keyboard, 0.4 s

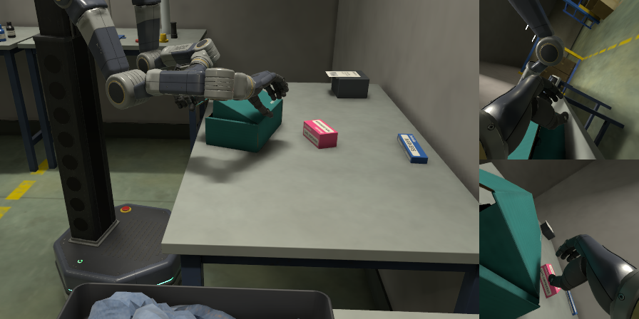R 90 383 1132, 56 76 32, 25 -53 81, 44, tips 15 17 124, 21 75 125, 4 76 125, -13 77 121, -28 79 109. L -153 427 1247, 10 79 -61, 51 48 71, 32, tips 15 -24 124, 21 -70 125, 4 -71 125, -12 -71 122, -27 -72 109. Base. Camera 1299, 0 44 90, 100 -1 0

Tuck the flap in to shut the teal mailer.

R> d18 f16 w32 x1 thumb 0 -7 1 index 0 5 1 middle 0 1 1 L> a11 f12 w2 i10 q2 j12 x10 thumb 0 3 1 index 0 -2 1
